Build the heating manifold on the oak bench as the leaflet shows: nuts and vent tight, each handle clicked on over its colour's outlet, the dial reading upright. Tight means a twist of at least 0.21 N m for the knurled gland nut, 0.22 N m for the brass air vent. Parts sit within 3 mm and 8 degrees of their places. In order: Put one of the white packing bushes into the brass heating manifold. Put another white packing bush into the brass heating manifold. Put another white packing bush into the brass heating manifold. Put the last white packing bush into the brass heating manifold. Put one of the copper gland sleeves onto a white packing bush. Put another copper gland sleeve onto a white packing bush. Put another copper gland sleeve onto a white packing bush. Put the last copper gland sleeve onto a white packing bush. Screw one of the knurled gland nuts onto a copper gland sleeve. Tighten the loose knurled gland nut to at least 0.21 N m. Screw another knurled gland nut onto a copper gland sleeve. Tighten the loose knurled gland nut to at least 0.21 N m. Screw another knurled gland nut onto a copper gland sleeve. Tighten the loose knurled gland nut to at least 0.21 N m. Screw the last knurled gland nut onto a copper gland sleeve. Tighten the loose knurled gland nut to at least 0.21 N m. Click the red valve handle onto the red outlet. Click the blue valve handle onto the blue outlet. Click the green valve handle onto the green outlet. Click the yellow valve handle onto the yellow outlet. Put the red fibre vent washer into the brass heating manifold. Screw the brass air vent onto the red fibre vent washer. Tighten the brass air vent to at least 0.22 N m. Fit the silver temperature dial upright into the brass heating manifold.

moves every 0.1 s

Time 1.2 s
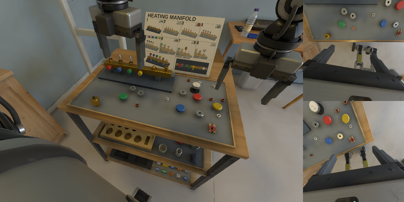C547 R562567316500600500587500451110e602526257 L479552334500600500587500451110e412492308 E529548

B499500503
B498500508
B497500514
B496500520
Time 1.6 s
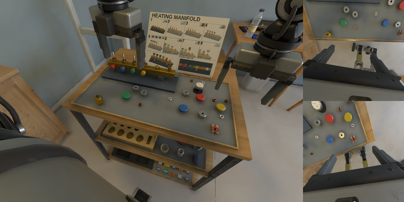C547 R562567316500600500587500451110e602526256 L479552334500600500587500451110e413492309 E529548

B495500527
L499500500 B494500533
R499500500 B493500538
B491499543
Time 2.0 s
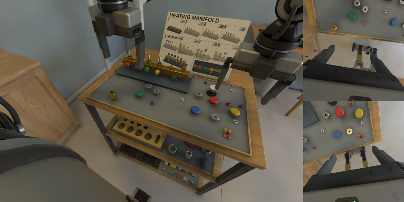C547 R562567316500600500587500451110e603526256 L479552334500600500587500451110e414492310 E529548

B490499548
B489500554
B489500558
R499500501 L499500500 B488499562
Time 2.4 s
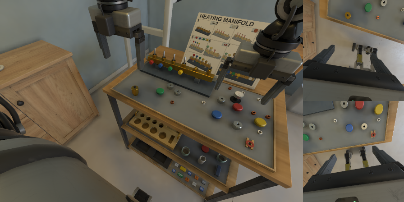C547 R562567316500600500587500451110e603526255 L479552334500600500587500451110e414492311 E529548

B487499566
B486499570
B485499574
B485499576
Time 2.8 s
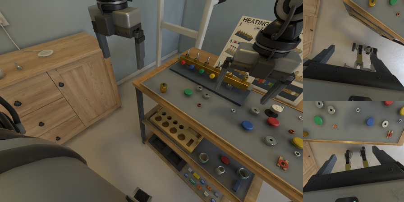C547 R562567316500600500587500451110e603526255 L479552334500600500587500451110e415492311 E529548

B485499578
B484499580
B484499582
R499499500 L499500499 B483499583
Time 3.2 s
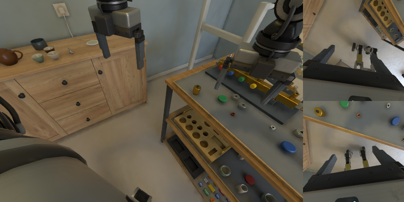C547 R562567316500600500587500451110e603526255 L479552334500600500587500451110e415492312 E529548

B483498583
B483498583
B484499583
B484499583
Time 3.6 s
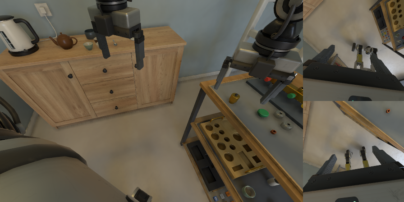C547 R562567316500600500587500451110e603526255 L479552334500600500587500451110e415492311 E529548

B484499581
B484499579
B485499577
B486499575
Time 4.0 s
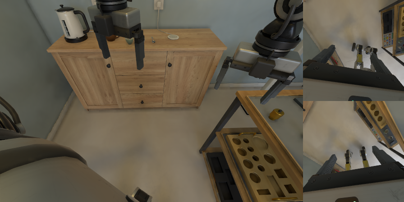C547 R562567316500600500587500451110e603526255 L479552334500600500587500451110e414492311 E529548

B486499571
B486499568
R501500499 B487499564
L501500500 B488499560
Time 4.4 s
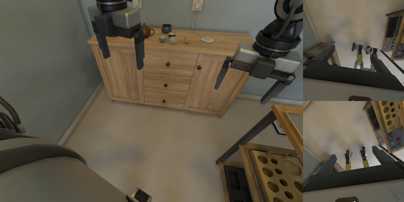C547 R562567316500600500587500451110e603526256 L479552334500600500587500451110e414492311 E529548

B489499556
B490500551
B491500546
B492500540
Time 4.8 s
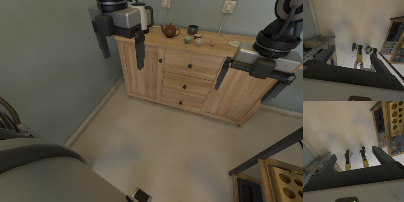C547 R562567316500600500587500451110e603526256 L479552334500600500587500451110e413492310 E529548

B493500535
L501500500 B494500529
B496500523
R501500500 B497500517
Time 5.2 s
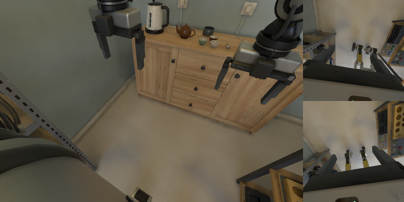C547 R562567316500600500587500451110e602526257 L479552334500600500587500451110e413492309 E529548

L501500501 B498500511
R501500499
B503500497
B510499488
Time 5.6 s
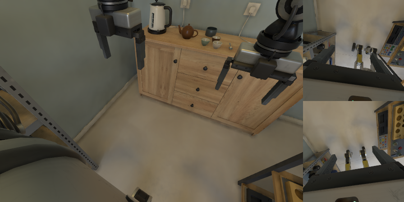C547 R562567316500600500587500451110e602526257 L479552335500600500587500451110e412492308 E529548

B518499477
L502501501 B526499467
B533499458
R501501500 B540499450
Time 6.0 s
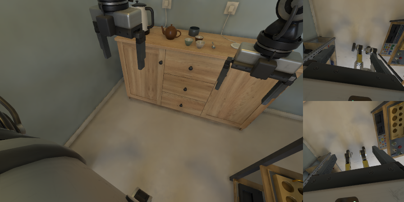C547 R562567316500600500587500451110e600526257 L479552335500600500587500451110e410492305 E529548

B546498442
B552497435
L502500500 B556496430
R501500500 B558496426
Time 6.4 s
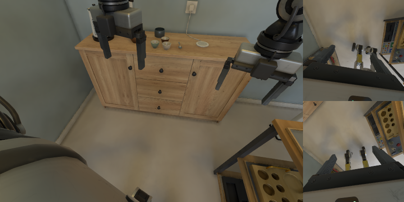C547 R563567316500600500587500451110e600526257 L480552334500600500587500451110e408492303 E529548

B560496423
B561495422
R501500500 B561495422
B560496424
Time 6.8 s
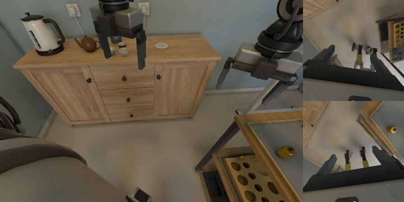C547 R563567315500600500587500451110e599526257 L480552334500600500587500451110e408491303 E529548

B558496427
B555496430
B551497435
B546498442
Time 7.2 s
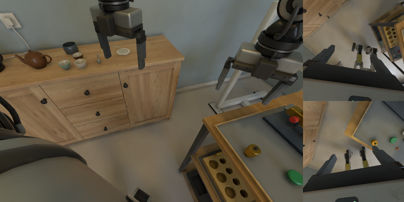C547 R563567316500600500587500451110e600526257 L480552334500600500587500451110e409491304 E529548

B539498451
R499500500 B532499459
L499499499 B525499468
B518500477
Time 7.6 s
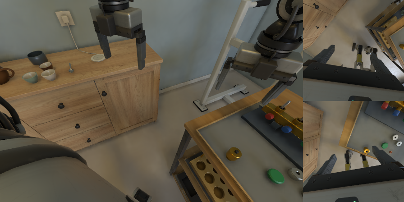C548 R563568316500600500587500451110e601526257 L479552334500600500587500451110e411492307 E529548

B510500487
R498499500 L498500499
hold
hold
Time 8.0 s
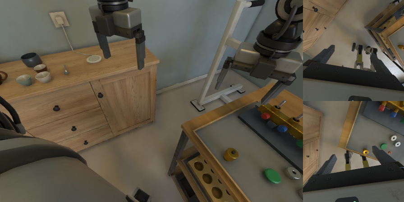C547 R562567316500600500587500451110e602526257 L479552334500600500587500451110e412492309 E529548

hold
hold
E495500
E476499
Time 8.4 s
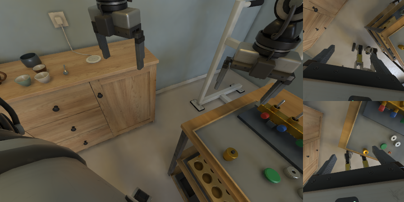C547 R561567317500600500588500452110e602526258 L478552334500600500588500452110e411492307 E529548

E447497
E415495
E386494
E364493
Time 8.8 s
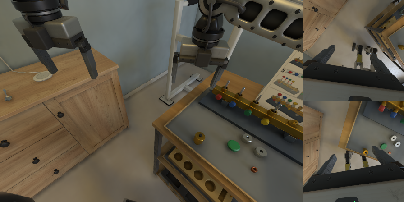C546 R525568333500600500599500488110e584527294 L441553319500600500599500488110e389492269 E507546

E351492
E349492
E358492
E377493
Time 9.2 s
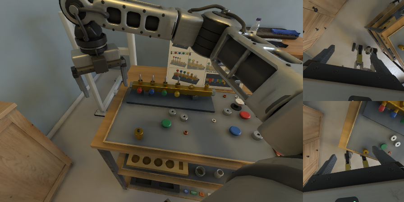C544 R457568327500600500586500550110e528527332 L399553265500600500586500550110e388493194 E470544

E404494
E437496
hold
hold
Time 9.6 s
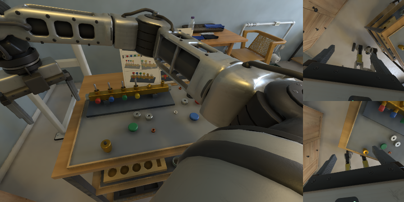C543 R432569312500600500569500572110e499528335 L393554236500600500569500572110e402493164 E454543

hold
hold
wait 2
R502500501500502500500
R514503504500513500500
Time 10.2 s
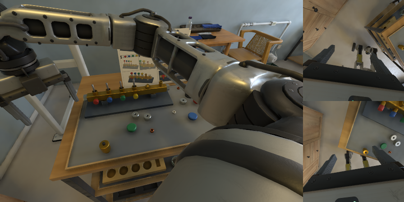C543 R432569312500600500572500570110e498528336 L393554235500600500569500573110e402493164 E453543

R528507508500524500500
R543510513500531500500
R554512515500534500500
R558513516499535500500
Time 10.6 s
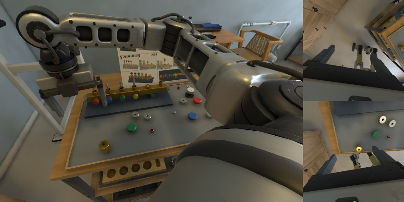C543 R452574317499600500596501529110e515531343 L393554235500600500569500573110e402493164 E453543

R558513517499535499460
R558514517500535499460
R559514516500535499460
R559514516499535499460
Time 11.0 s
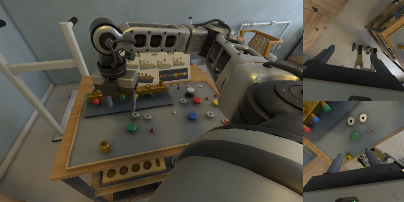C543 R478580324500600500597500476053e543534346 L393554235500600500569500573110e402493164 E453543

R558514517500535500460
R558514517500535499500
R558514516499534499500
R558514516500534500500
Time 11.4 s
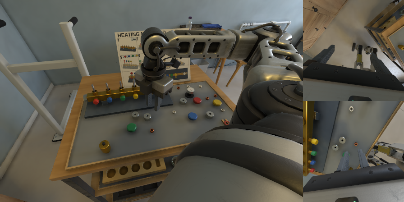C543 R504586332500600500571500429028e573534336 L393554235500600500569500573110e402493164 E453543

R558514517500535500500
R558514517500535499500
R558514517500534499500e541493455
R558514517500534499500e535493454
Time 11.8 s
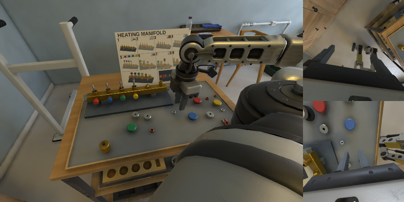C543 R530592339500600500525500403028e595530316 L393554235500600500569500573110e402493164 E453543

R557515516500535500500e528491456
R558515516500535500500e520491461
R557515517500534499500e516493466
R557516516500534499500e511496472
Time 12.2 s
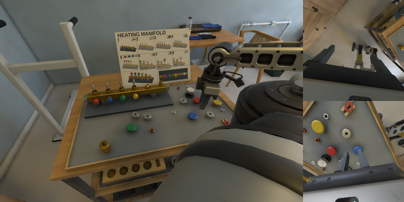C543 R555599347500600499471499404028e605527299 L393554235500600500569500573110e402493164 E453543

R557516516500534499500e508498478
R557517517500534500500e505499485
R554518516501534500500e503500490
R542516512501530499500e501503497
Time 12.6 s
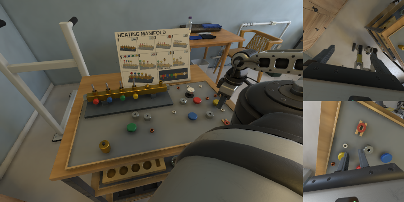C543 R580607353500600500427500432028e607526292 L393554235500600500569500573110e402493164 E453543

R527513508500523499500
R513508504500512499500
hold
R500499500501500500500
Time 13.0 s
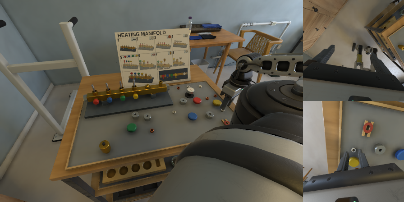C543 R585610355500600500417500444028e607527292 L393554235500600500569500573110e402493164 E453543

hold
R499500500500500500500
hold
R500502500
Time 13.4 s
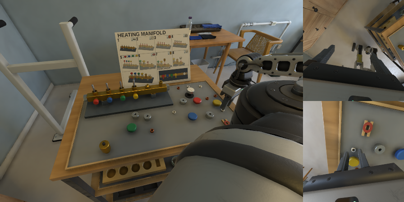C543 R585610355500600500417500444028e607527292 L393554235500600500569500573110e402493164 E453543

R500509500
R499516501
R499515501
R500510500
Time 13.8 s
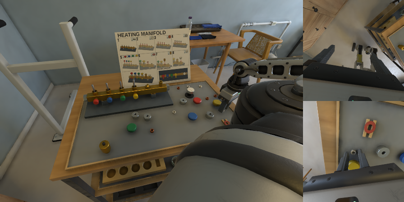C543 R585616355500600500417500444028e606528294 L393554235500600500569500573110e402493164 E453543

R500505500
R500502500
R500501500
hold
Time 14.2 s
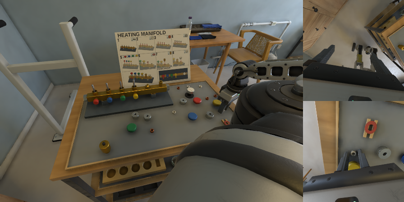C543 R585617355500600500417500444028e606528295 L393554235500600500569500573110e402493164 E453543

R500500500500500500485
hold
R500501500
hold
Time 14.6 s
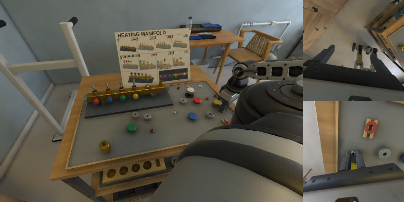C543 R584617355500600500417500444015e606528295 L393554235500600500569500573110e402493164 E453543

R500500500
R500500500500500500497
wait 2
R500485500
R498469500500498500500e503496489
R486458500499489500500e502496492
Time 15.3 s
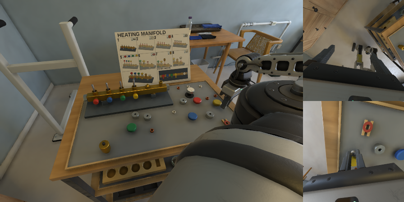C543 R583608355500600500419500441015e607527292 L393554235500600500569500573110e402493164 E453543

R472454502499478500500e500495499
R458461503499472500500e496497512
R447471503499470500500e493501522
R441478504500469500500e490505529
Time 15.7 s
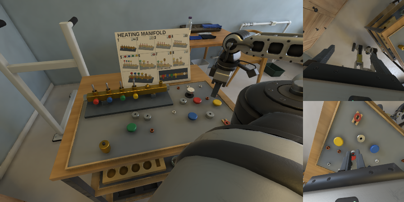C543 R564592356501600500450500413015e605526297 L393554235500600500569500573110e402493164 E453543

R440483504500468501500
R439486504500469501500
R439489504500469500500
R439491504500469500500
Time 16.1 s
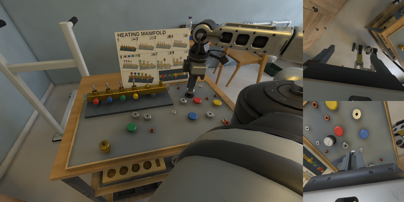C543 R537586358500600500497500400015e597529314 L393554235500600500569500573110e402493164 E453543

R438492504500469500500
R438493504500469501500
R438494504500470501500
R438495504500470500500
